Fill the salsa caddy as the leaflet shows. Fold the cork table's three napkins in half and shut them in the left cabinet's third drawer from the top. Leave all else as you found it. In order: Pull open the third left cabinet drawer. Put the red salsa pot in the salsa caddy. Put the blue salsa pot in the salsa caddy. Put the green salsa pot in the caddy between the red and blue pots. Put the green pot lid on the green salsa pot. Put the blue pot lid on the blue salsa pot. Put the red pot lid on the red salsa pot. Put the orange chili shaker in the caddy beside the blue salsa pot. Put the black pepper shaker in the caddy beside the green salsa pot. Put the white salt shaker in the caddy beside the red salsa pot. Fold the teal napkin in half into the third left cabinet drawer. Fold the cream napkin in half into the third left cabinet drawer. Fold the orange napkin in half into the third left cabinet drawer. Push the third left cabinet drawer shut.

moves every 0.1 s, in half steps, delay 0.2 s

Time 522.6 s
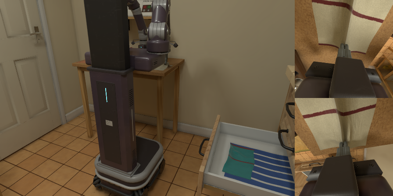C522 R535586636500600500544500590002e527471599 L493587656500600500456500410002e469471627

R499462498 L499462498
R499462498 L500460500
R501462497498502501500 L499462498
R502462499 L499462498
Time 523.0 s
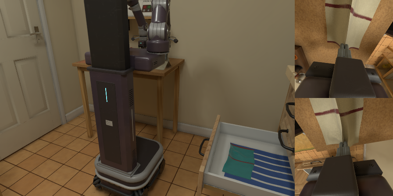C522 R535578636500600500544500590002e526466594 L493579656500600500456500410002e466466624

R500462500 L499462498
R499462498 L499460498
R499462498 L499462498
R499462498 L499462498
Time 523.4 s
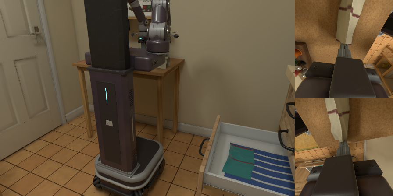C522 R535570636499600500545500590002e526462590 L493571656500600500456500410002e463462620

R500462500 L499462498
R499470498 L500468500
R499480498 L499480498
R500490500 L499490498
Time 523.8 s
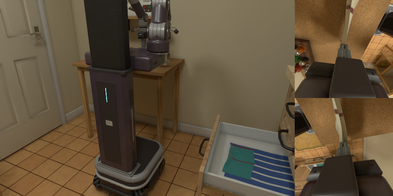C522 R535562636499600500544500590002e525458586 L493563656500600500456499410002e460458617

R500496500
hold
hold
hold
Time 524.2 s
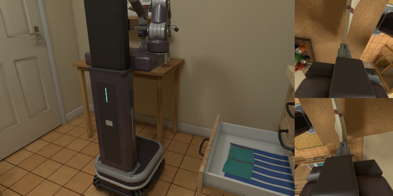C522 R535560636499600499544501590002e525457585 L493560656500600499456499410002e460457616

hold
hold
hold
hold
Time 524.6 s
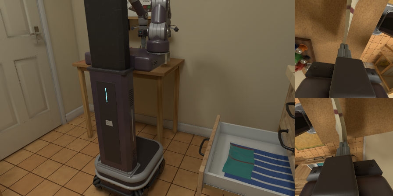C522 R535560636499600500544501590002e525457585 L493561656500600499456499410002e460457616

hold
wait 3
R501498497 L497498499
R503498496 L496498500
R503498496 L496498500
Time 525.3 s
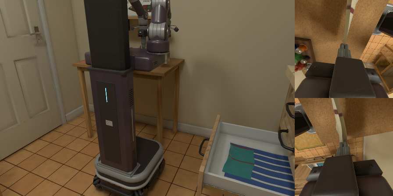C522 R535560636499600500544501590002e525457585 L493561656500600499456499410002e460457616

R503498496 L496498500
hold
hold
hold
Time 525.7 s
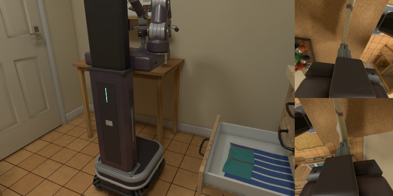C522 R535560636499600500545501590002e525457585 L493560656500600499456499410002e459457616

hold
hold
hold
hold
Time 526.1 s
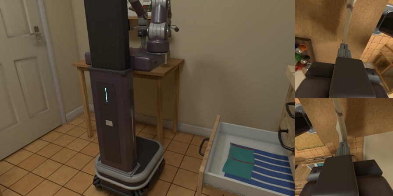C522 R535560636499600500545501590002e525457585 L493560656500600499456499410002e459457616

hold
hold
hold
hold
hold
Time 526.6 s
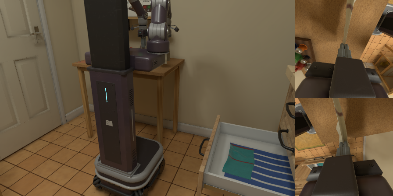C522 R535560636499600500545501590002e525457585 L493560656500600499456499410002e459457616

R500500496496500491500
R501500497493500486500
R501500497491500482500 L497500499
R501498497491498482500 L499500498
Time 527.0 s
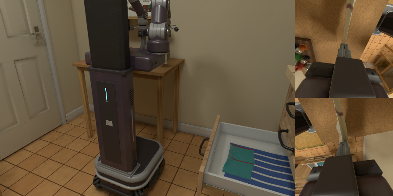C522 R535560636502600498545501590002e525457585 L493560656500600499456499410002e459457616

R501498497491500482500
R499498498492500484500 L499498498
R499498498495500489500
L499498498
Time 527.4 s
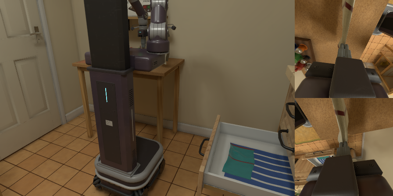C522 R535560636514599492544501590002e521459587 L493561656500600499456499410002e459457616

hold
hold
hold
hold
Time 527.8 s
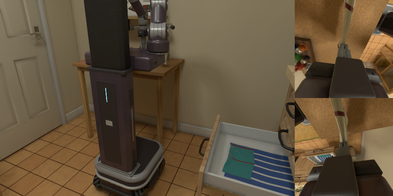C522 R535560636517598491544501590002e520459588 L493561656500600499456499410002e459457616

hold
hold
hold
hold
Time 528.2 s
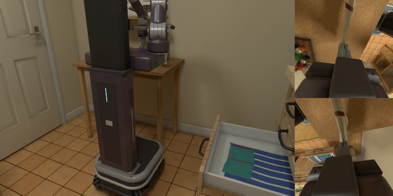C522 R535560636517598491544501590002e520459588 L493561656500600499456499410002e459457616

hold
hold
hold
hold
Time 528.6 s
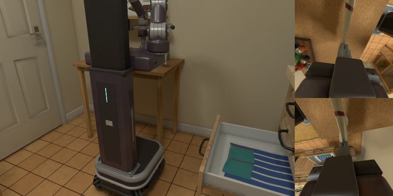C522 R535560636517598491544501590002e520459588 L493561656500600499456499410002e459457616

hold
R499498498503500501500
R499498498504500505500 L499498498
R499500498505500506500 L501498497
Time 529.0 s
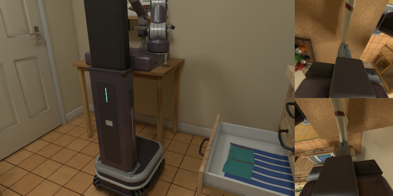C522 R535560636517598491544501590002e520459588 L493561656500600499456499410002e459457616

R500500500505500506500
R500498500
R497498499501500502500
hold
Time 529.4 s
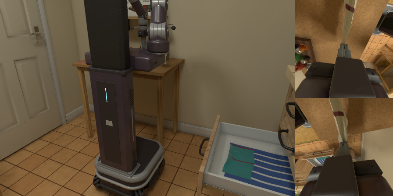C522 R535560636513599494544500590002e521458587 L494561656500600499456499410002e460457616

R499498498
hold
B498500500
B488500500
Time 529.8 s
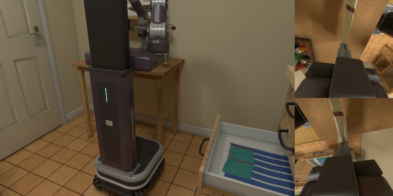C522 R535560636512599494544500590002e521458587 L494561656500600499456499410002e460457616

B472500500
B457500499
B449500499
L496496493502500499500 B448500499
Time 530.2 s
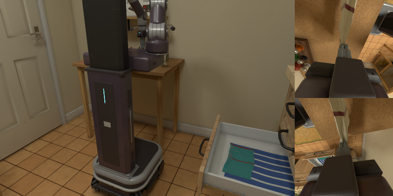C522 R532561631512599494544500590002e519458582 L491561650499600499456499410002e457457611

B455500499
B470500499
L504502509 B487500499
B498500497
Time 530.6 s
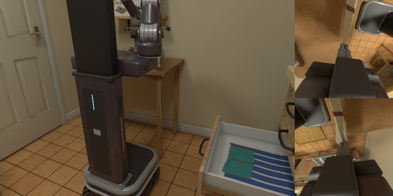C522 R523559610513599495544499590002e510458563 L481560630500600500455500410002e448457592

B502499490
B502498482
B501498474
B500497467
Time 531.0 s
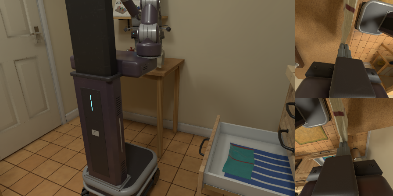C522 R525560609512599494546500589002e509459560 L484561630500600499454499411002e448457590

B501496460
B501495453
B501495446
B501494440
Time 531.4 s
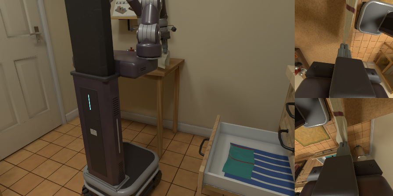C522 R534560600512599493555500584002e514458554 L496560625500600500445500417002e455457590

B502493435
B502493430
B502493427
B502492423
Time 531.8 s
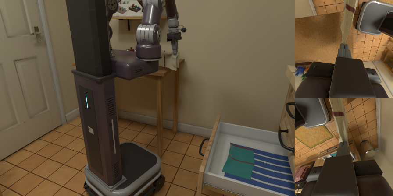C522 R550560584510599491569500572002e521458543 L516560615500600500431500428002e470457588

B502491419
B502491417
B502492414
B502492414
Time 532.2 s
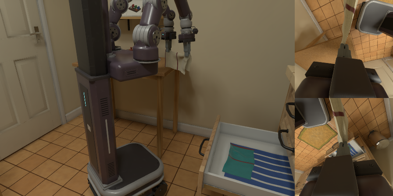C522 R565560560508599489584500554002e527458527 L540561598500600500416499446002e487457582

B502491414
B502491414
B502491415
B502492418
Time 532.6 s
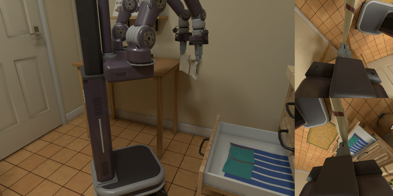C522 R574560529505599487595500532002e530458507 L559561573500600500405500469002e505457571

B502492420
B502492423
B502492427
B501493431
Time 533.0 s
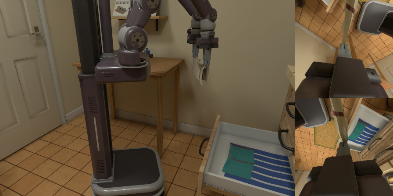C522 R576560499501599487600500508002e527458488 L572561545499600500400500492002e519457556

B501494436
B501494441
B502495447
B501495454
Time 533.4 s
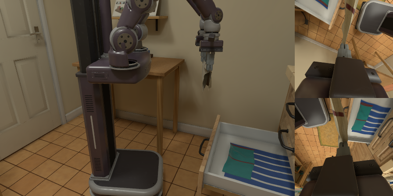C522 R572560474499599487599500488002e521458473 L577561520500600500401500512002e527457541

B501496460
B501497468
L496498501 B501498475
B500498483
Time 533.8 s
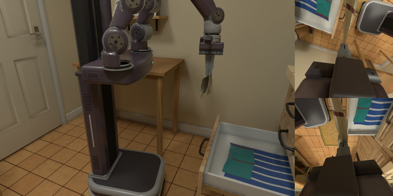C522 R567560459497599487597500475002e516458463 L578561504500600500403500525002e531457530

B500499490
B503501495
B512505493
B526510486
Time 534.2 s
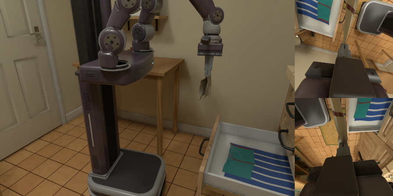C522 R564560454496599487596500471002e513458460 L577561498500600500404500530002e532457525

B540516478
B549519473
B554521471
B554521471
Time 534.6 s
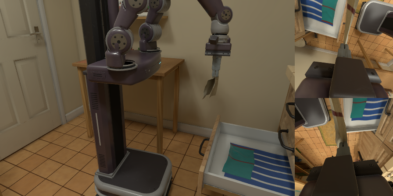C522 R574560450496599487594499466002e522458459 L589560494500600500406500534002e543457524

B549519473
B539515478
B527510485
B512505493
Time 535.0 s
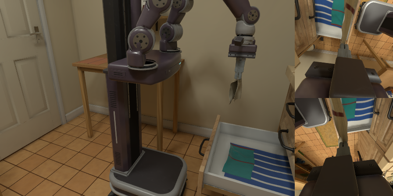C522 R594560443494599488591500458002e541458456 L612561485499600500409499542002e568457519

hold
hold
hold
hold
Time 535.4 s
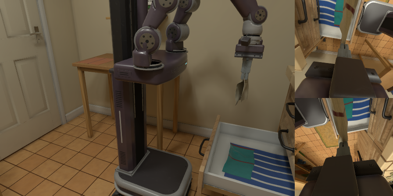C522 R597560441494599488590500457002e547458455 L616560483500600500410500543002e575457517

hold
hold
hold
hold
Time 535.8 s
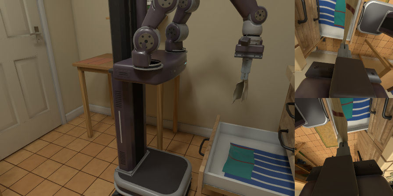C522 R597560441494599488590500457002e547458454 L616561483499600500410499543002e576457516

hold
hold
hold
hold
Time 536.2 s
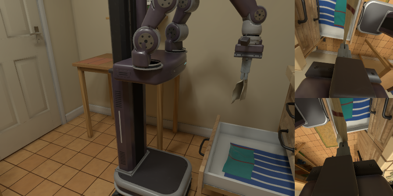C522 R597560441494599488590500457002e547458454 L616561483500600500410500543002e576457516

hold
hold
hold
hold
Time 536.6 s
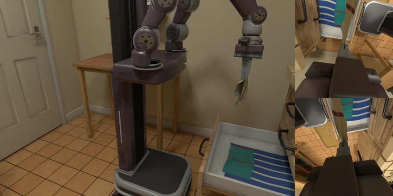C522 R597560441494599488590500457002e547458454 L616561483500600500410500543002e576457516

hold
hold
hold
R498502501 L498502501
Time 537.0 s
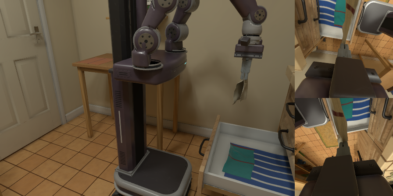C522 R597560441494599488590500457002e547458454 L616561483500600500410500543002e576457516

R498514501e500516500 L498514501e500516500
R498530501e500534500 L498530501e500534500
R498544501e502546499 L498544501e502546499
R498552501e506548499 L498552501e505548496
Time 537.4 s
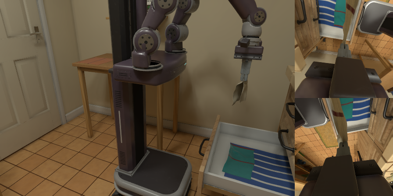C522 R597562441494599488590500457002e548459454 L616563483500600500410500543002e576458516

R498548501e504546500 L498548501e503546496
R498542501e502544499 L498542501e502544499
R498540501e500542500 L498540501e500542500
R497540499e500542500 L498540501e502542499
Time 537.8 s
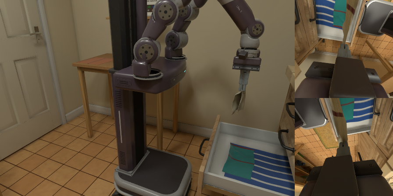C522 R597573441494599488590500457002e548469454 L616574483500600500410500543002e576468516

R497536499e500542500 L498538501e500542500
R498528501e494538501 L498528501e495538504
L498512501e495522504
hold
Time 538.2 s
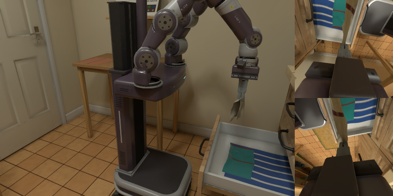C522 R597581441494599488590500457002e548478454 L616582483500600500410500543002e576477516

hold
hold
hold
hold
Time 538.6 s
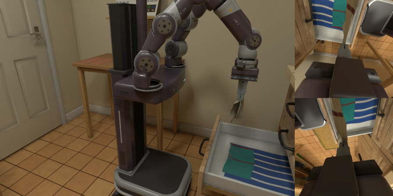C522 R597582441494599488590500457002e547481454 L616583483500600500410500543002e576480517

hold
R497514499 L498514501
R496530500 L497530499
R496548500 L496548500
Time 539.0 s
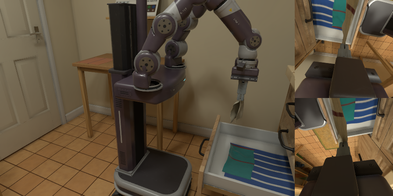C522 R597582441494599488590500457002e547481454 L616583483500600500410500543002e576480516

R496558500 L496558500
R496564500 L496564500
R494564501 L496564500
R494562501 L496562500
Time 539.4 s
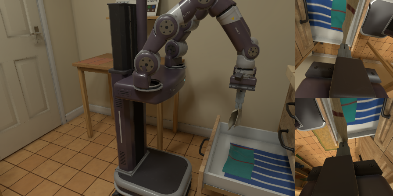C522 R596594441494599488590500457002e552485454 L615594483499600500410499543002e579484513

R495562503 L496562500
R496564500 L496564500
R496564500502502499500 L494564501
R494564501 L496564500499502498500
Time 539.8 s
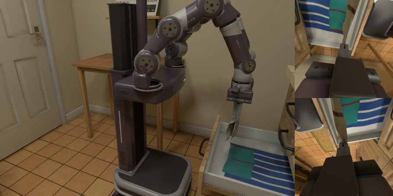C522 R595607441494599487590500457002e559492453 L615608482499600501410499543002e585491508

R494562501 L496564500
R494562501 L496562500
R496562500 L496562500
R494564501 L494564501
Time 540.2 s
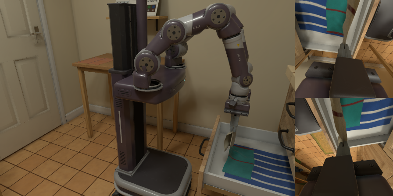C522 R595621441494599488590501456002e565502452 L614622482500600501410500544002e590501503

R494560501 L494560501
R496548502 L496548500
R496534502 L497532499
R498516501 L498516501
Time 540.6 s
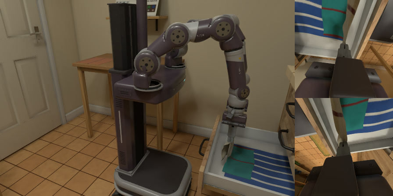C522 R594635441494599488590500456002e570512451 L613635482500600501410500544002e594511499

hold
hold
hold
hold
hold
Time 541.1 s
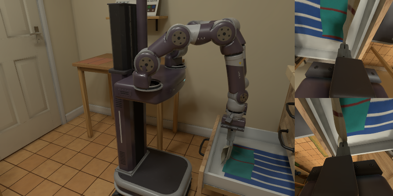C522 R594638441494599488590500456002e572516451 L613639482500600500410500544002e595515498

hold
R504502498 L504502498
R509508496499500498500 L509508496
R514516493 L514514493497500499500
R516520492498500496500 L516518492
R516522492 L518522491498500496500
R514522491498500496500 L516524492498500496500
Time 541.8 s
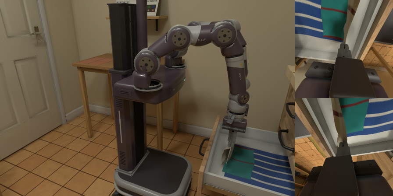C522 R596640440495599488590500456002e573519451 L615641482500600500410500544002e596517498

R514524493 L516524492498500496500
R514524493498500496500 L514522493498500496500
R518520491498500496500 L516520492498500496500
R522516490 L522516490498500496500
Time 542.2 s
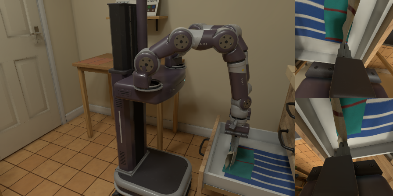C522 R599645438496599487590497456002e575524450 L619646480502600499410502544002e598523497

R523514489 L522516490
R522514490498500496500 L522514490499500498500
R522516490 L521514488498500496500
R520518490498500496500 L521516488
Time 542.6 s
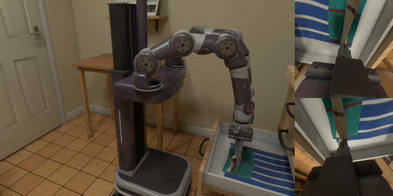C522 R603650436498599486590496456002e576529449 L623650478503600498410504544002e600528497

R520520490498500496500 L520520490498500496500
R518520491 L518520491497500495500
R518520491498500496500 L518520491
R518520491497500495500 L518520491498500496500
